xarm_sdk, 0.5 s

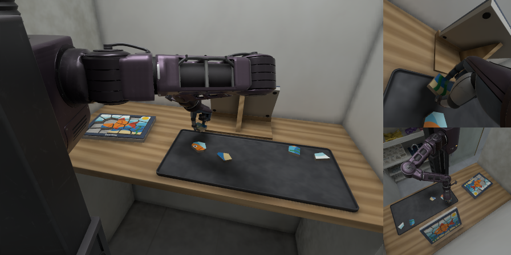R 392 -357 887, 2 -2 -100, 73 -68 3, 22, tips 12 15 104, 12 63 105, 6 38 53, -9 36 47, -18 35 43. Base. Camera -356 -315 1307, 87 -1 -50, -2 -100 0
arm.set_servo_cartesian([392.1, -357.4, 887.2, 178.4, 0.1, 47.3])
arm.set_gripper_position(233)
arm.move_thumb(12.2, 15.4, 104.3)
arm.move_index(12.5, 62.6, 105.3)
arm.move_middle(5.5, 37.6, 52.8)
arm.move_ring(-8.8, 35.8, 46.7)
arm.move_little(-18.4, 35.5, 42.5)
base.move(0.0, 0.0, 0.0)

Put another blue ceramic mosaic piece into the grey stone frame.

arm.set_servo_cartesian([425.7, -214.0, 887.0, 178.3, 0.3, 66.5])
arm.set_gripper_position(73)
arm.move_thumb(13.6, 26.8, 102.4)
arm.move_index(13.6, 51.6, 103.3)
arm.move_middle(5.5, 37.6, 52.7)
arm.move_ring(-8.5, 35.6, 46.9)
arm.move_little(-18.1, 35.4, 42.5)
base.move(-0.2, 0.0, 0.0)
